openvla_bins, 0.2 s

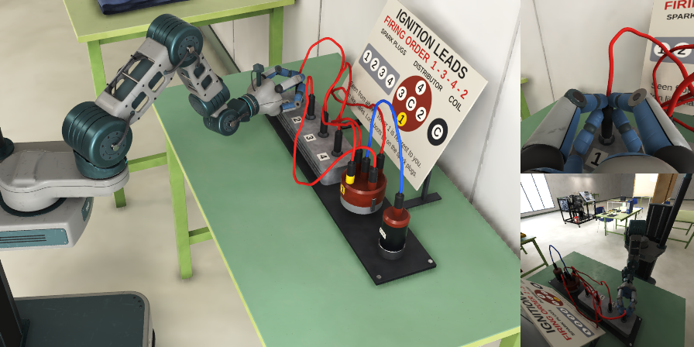R 98 -250 1926, 75 -44 50, 48 87 5, 14, tips 0 -11 157, 13 0 158, 0 21 156, -21 0 156. Base. Camera 1204, 0 -76 -65

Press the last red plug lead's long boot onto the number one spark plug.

128 128 128 128 128 128 24 128 105 137 157 128 143 128 150 140 106 128 140 128 128 128
